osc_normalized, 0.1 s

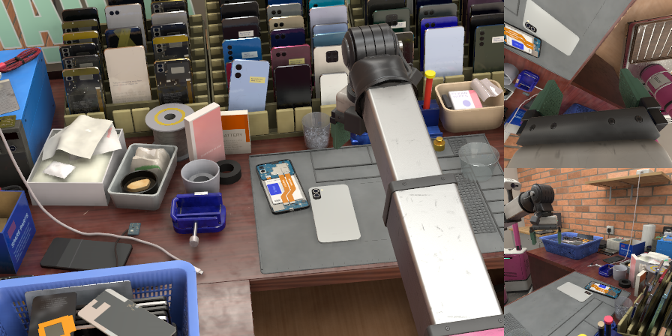R 490 634 232, 0 0 -100, 4 -100 0, 94. Camera -433 4 1052, 57 55 -61, 66 -75 -7

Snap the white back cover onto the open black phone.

[0.035, 0.073, -0.040, 0.000, 0.000, 0.097, -1.00]
